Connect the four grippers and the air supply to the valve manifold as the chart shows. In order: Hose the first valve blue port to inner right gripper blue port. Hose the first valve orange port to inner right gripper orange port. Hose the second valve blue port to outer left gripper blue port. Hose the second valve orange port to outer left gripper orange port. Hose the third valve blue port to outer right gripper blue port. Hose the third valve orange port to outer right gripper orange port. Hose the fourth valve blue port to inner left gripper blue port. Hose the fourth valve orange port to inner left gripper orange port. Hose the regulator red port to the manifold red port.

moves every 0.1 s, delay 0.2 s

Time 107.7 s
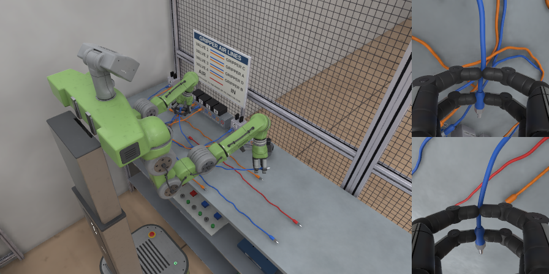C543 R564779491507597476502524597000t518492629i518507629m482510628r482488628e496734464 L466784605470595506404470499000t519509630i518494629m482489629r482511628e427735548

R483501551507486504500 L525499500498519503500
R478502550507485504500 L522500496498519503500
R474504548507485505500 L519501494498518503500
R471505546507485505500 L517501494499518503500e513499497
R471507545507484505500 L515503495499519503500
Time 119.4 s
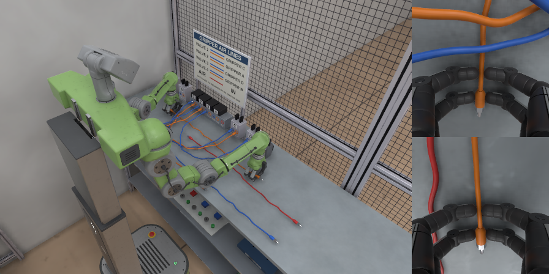C543 R564807503500600500571500570004t519489630i518509630m482514630r482486630e498757464 L451807634500600501427500432004t519511630i518491630m482486630r482515630e416744565

Rt500500499i500499499m500499499r500501499 Lt500501500i500501500
Rt500508494i500486491m500486492r500514492 Lt500493495i500513492m500513493r500487493
Rt500516488i500475481m500475483r500525483 Lt500485489i500524482m500524484r500476484
Rt500521483i500469473m500470476r500530476 Lt500479484i500530473m500530476r500470476
R499494499500498500500i500470474 L499495498500502500500i500529475r500472478
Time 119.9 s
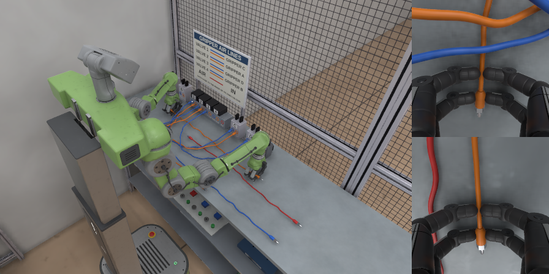C543 R564807503500600500571500570001t519490630i518507630m482512629r482488629e498757464 L451807634500600500427500432001t519510629i518492630m482488629r482513629e416744565

R499482500500496499500t499520485m500472479 L499484498500505500500m500529478
R497469498501492498500i500471475e498484499 L500473498501509500500r500473479e501495501
R493461495502489498500e498489499 L500468497501512500500e502489500
R488462490501486497500r500530477 L499469496500515500500
R482472486501483497500t500520484i500470474m500472478 L499475495500516500500
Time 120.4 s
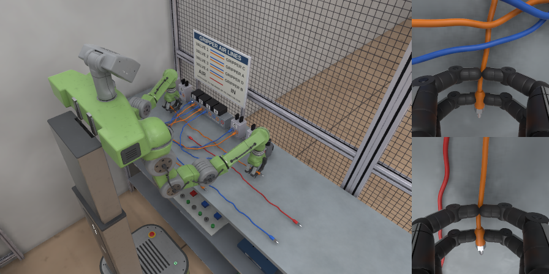C543 R563798503502600501565498576000t519492630i518506629m482510628r482488629e498754464 L451800634500600501420501439000t519509629i518494629m482488628r482511628e416743564

R477481482501482497500 L499482496500517500500
R474487480501482496500i500469473r500531477 L499486496499518500500
R474490479501483496500 L498487496499517500500i500529475
R476492480501484497500t499521482 L498489495500515500500
R479494482501486497500r500531476 L498491496500513500500r500472479
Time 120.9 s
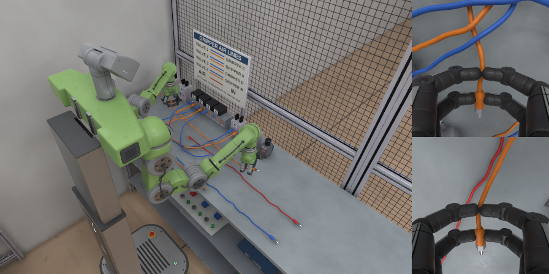C543 R552786496509599505538492592000t519492631i518507630m482510628r482488629e487753457 L451789632501600501406501467000t519509629i518493629m482488628r482511628e416739563

R484496485501489498500m500471478 L499492497500510500500
R490498490501493499500 L499494498500507500500
R496500495500496500500t499522481
hold
hold
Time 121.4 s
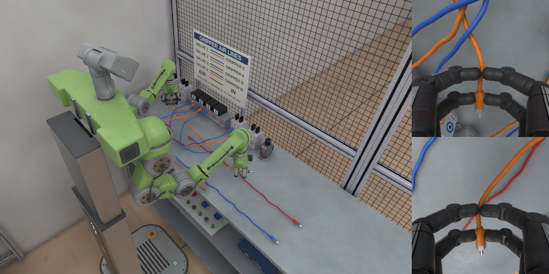C543 R544783489512599510518488598000t519492631i518507630m482511629r482488629e475755450 L451786630501600501401501485000t519508629i518493629m482488629r482511628e416738562

Ri500468472m500470477
hold
hold
R504500508502497501500 L507498495499503502500
R509500519503493501500 L517499490499508504500
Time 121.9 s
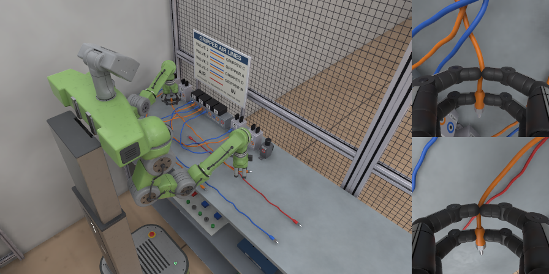C543 R544784489512599509518489598000t519492631i518507630m482510629r482488629e475755449 L451786631501600501401501485000t519509629i518493629m482488629r482511628e416738562

R515500528504490502500r500532475 L526499486499511506500
R517501534505487502500 L531499483499513507500
R517501538506486502500 L535498480499515508500
R514500538507485503500 L534499478499516509500
R510499535507485503500 L533498476500516508500
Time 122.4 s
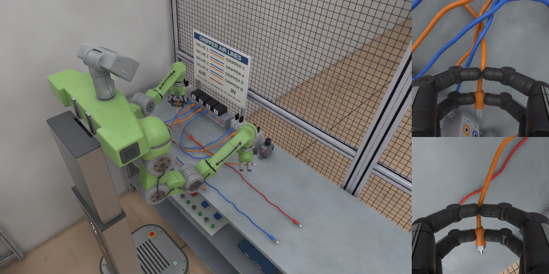C543 R550784503506598517502483599000t519492632i518506630m482510629r482488629e484754455 L462786624491600500400491503000t519509629i518494629m482488629r482511628e423736562

R506500531507485503500 L531498475501516508500e526499491
R501500527507485504500 L530498474501516508500
R498500525506485504500 L529499473501516508500
R497500524506485504500 L528497473502515507500
R495503522505485504500 L526500473502515508500
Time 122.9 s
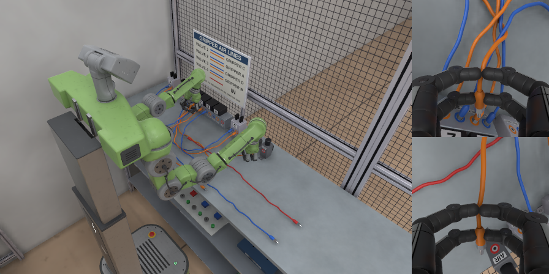C543 R554784520493596528477472593000t519492632i518506630m482511629r482488630e495751464 L479785612476597506409475532000t519509629i518494629m482488629r482511628e436734557

R496505522504485504500 L525502477502516507500
R497509522504485504500 L523505483502517506500
R499513521503485503500 L517511492502516504500
R500516518502486501500m500470476 L511516501502515502500
R501516515501488500500 L505518508501513500500
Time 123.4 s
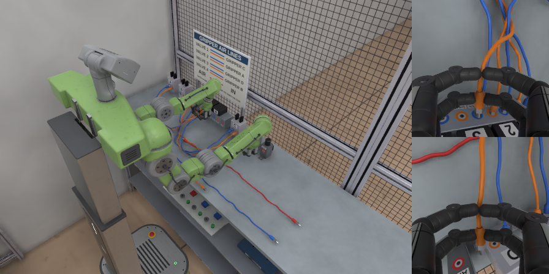C543 R552788533477593530455462581000t519492632i518506630m482511629r482488630e503747470 L493787601467592519426462556000t519509629i518494629m482488629r482511628e447734549

R500514512501491500500 L502516510501511499500
R500510508500494499500 L500512508500508499500
R500507504500496499500 L499507505500505499500
L499502502
hold
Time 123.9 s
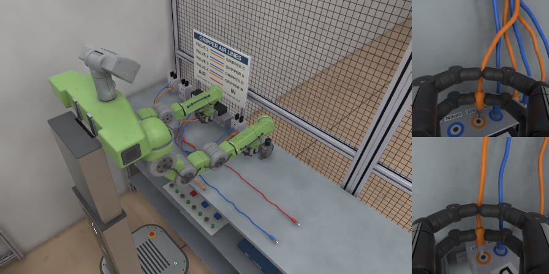C543 R553796540471592526441462571000t519492632i518506630m482511629r482488630e508743477 L496795605471592526439461570000t519509629i518494629m482488629r482511628e448741548

L499499499501500500500
hold
hold
R499500500
R499499502498501502500 L500499500499499500500
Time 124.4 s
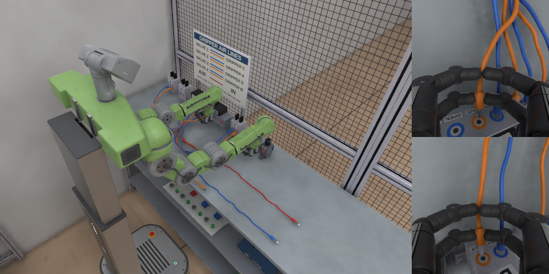C543 R553796540471592526440461570000t519492632i518506630m482511629r482488630e508743478 L496796605471592527440461570000t519509629i518494629m482488629r482511628e448742548

R500497504497502504500 L502499501
R501497504498502503500 L502499502
R501498502 L502500502
R502499502 L502499503
R503498503 L503498503500500500500
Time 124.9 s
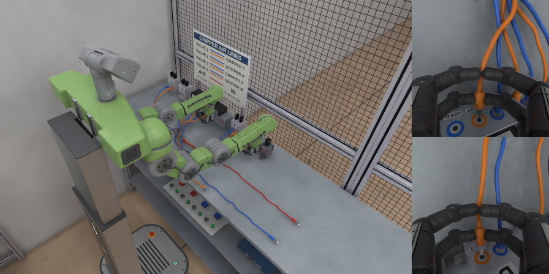C543 R553796542468592524444461573000t519491632i518506630m482511629r482488630e511739480 L497796606470592526440461570000t519509629i518494629m482488629r482511628e449740549

R504499504 L504499504
R504498504 L504499504
R503499503 L503499503
R502499502
hold
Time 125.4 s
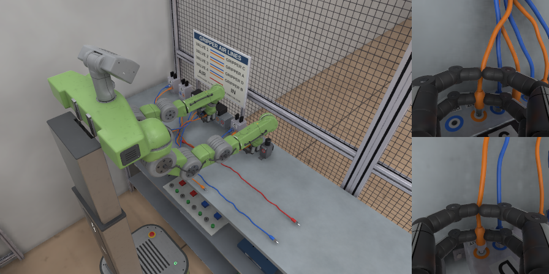C543 R555796543468592524444461573000t519491632i518506630m482511629r482488630e513737482 L499796608470592526440461570000t519509629i518494629m482488629r482511628e452737551

hold
hold
R503498503501501498500 L503498503501500499500
R507498506503502496500 L507498506501500498500
R509498508 L509498508
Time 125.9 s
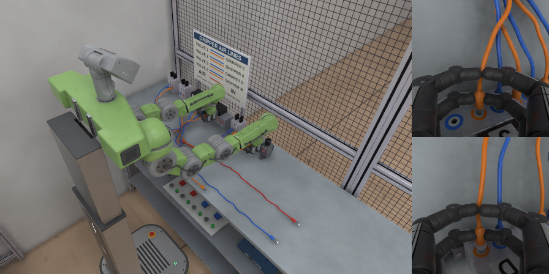C543 R556796544468592524444461573000t519491632i518506630m482510629r482488630e514736482 L499796609470592526440461570000t519509629i518494629m482488629r482511628e452737551

R511498509 L511498509
R511498509 L510498509
Rt500523479 Lm500530477
R504499503 L504498503t499480484
R501499500 L500499500i500529475
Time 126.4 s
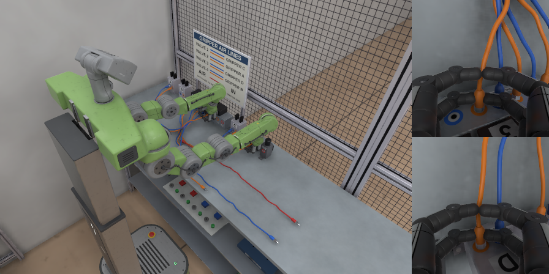C543 R557796545471592527444461573000t519491632i518506630m482510629r482488630e515735483 L501796610471592527440461570000t519509629i518494629m482488629r482510628e455734553

R499500499 L499499499
R498500498t499523480 L498499498500500500500
L498499498
hold
Rt499523479
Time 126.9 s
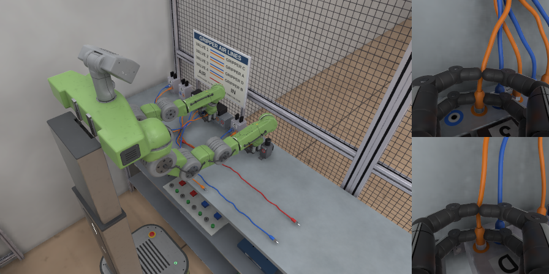C543 R557796545472592527444461573000t519491632i518506630m482510629r482488630e513738481 L501796610472592527440461570000t518509629i518494629m482488629r482511628e452737552

hold
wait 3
L497499498
hold
hold
R500499500 L499500500t501480485i500529476m500529477
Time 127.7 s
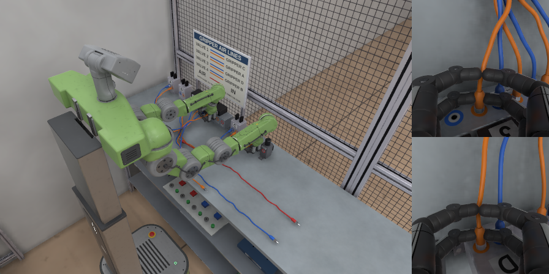C543 R557796545471592527444461573000t519492632i518506630m482510629r482488630e512739481 L501796610472592527440461570000t518509629i518494629m482488629r482511628e452737551

R501499502t499516486i500477482m500478484r500525483 L500500501t501486490i500521484m500523485r500479486
R502499502t500502494i500496495m500494496r500508495 L501499501t500499497i500503496m500507496r500495497
R502498500500501499500t500491498i500511500m500507501r500495500 L501498500500499500500t500509501i500489501m500495501r500507502
R502489495500504499500t500490499i500514501m500509501r500493500 L501490495500496500500t500510501i500486501m500493501r500508502
R503480487500508499500t499491500i500514502m500509501r500493500 L501481490500493500500t500509502i500486502m500493501r500508502
